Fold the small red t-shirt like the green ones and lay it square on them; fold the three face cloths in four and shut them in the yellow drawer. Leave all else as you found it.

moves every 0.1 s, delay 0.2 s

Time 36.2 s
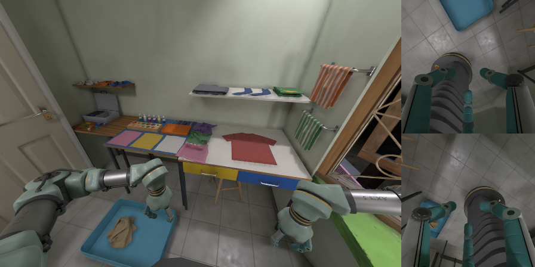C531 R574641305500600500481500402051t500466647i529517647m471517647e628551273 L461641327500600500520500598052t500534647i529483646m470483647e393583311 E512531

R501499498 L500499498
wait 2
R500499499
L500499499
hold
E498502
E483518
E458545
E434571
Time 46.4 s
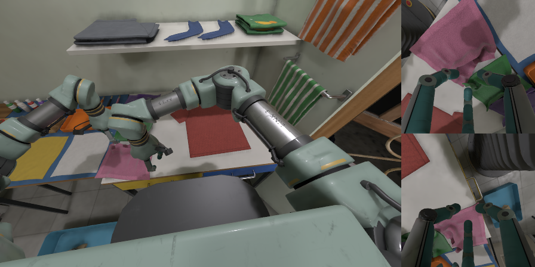C552 R453620311500600500427500431033t500475647i521512647m478512647e520549329 L405621341500600500401500512039t500528646i524486646m476486646e373569279 E492552

R501522499e499525500 L501522499e502525502
R501520499e499522500 L501519499e501522502
R501515499e499519500 L501515499e501520502
R501508499e499513500 Le501513503
hold
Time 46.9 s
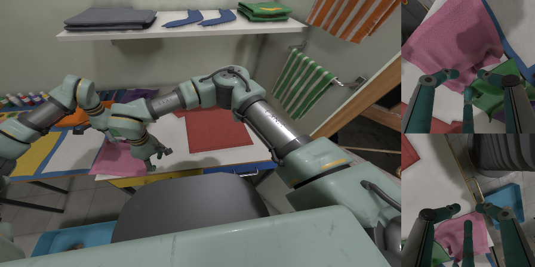C552 R453620311500600500427500431033t500475647i521512647m478512647e520549329 L405620341500600500401500512039t500528646i524486646m476486646e373569279 E492552

hold
L501499499
hold
hold
hold
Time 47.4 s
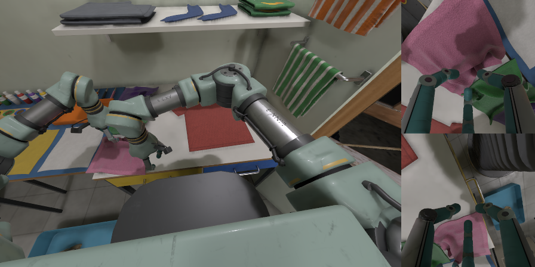C552 R453618311500600500428500431033t500475647i521512647m478512647e520549329 L405618341500600500401500512039t500528646i524486646m476486646e373569279 E492552

B503499493
B508498478
B514496460
R503500502500500500500 B519494446
B522492436
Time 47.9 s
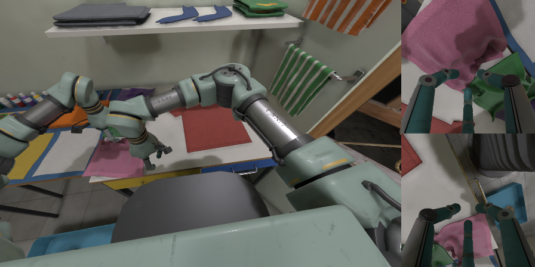C552 R453618311500600500428500431033t500475647i521512647m478512647e519549330 L405618342500600501401500512039t500528646i524486646m476486646e373570278 E492552

B524491432
B523491434
B520493441
B516495453
B510497470
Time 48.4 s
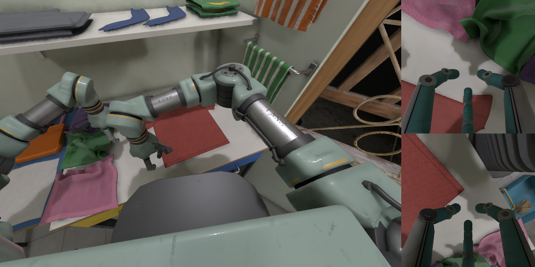C552 R453619310500600500427500431033t500475647i521512647m478512647e518549327 L405619341500600500401500512039t500528646i524486646m476486646e372569275 E492552

B504498488
hold
hold
hold
hold
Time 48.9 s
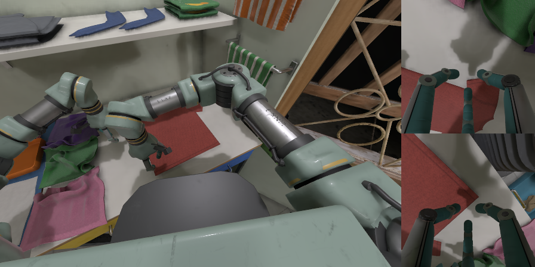C552 R453618310500600500428500431033t500475647i521512647m478512647e520549329 L404618341500600500401500512039t500528646i524486646m476486646e373569279 E492552

hold
hold
hold
hold
hold
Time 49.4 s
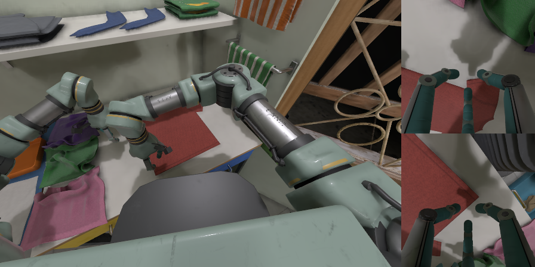C552 R453618311500600500427500431033t500475647i521512647m478512647e520549329 L405619341500600500401500512039t500528646i524486646m476486646e373569279 E492552

hold
E503500
E522500
E551500
E580500
E593500
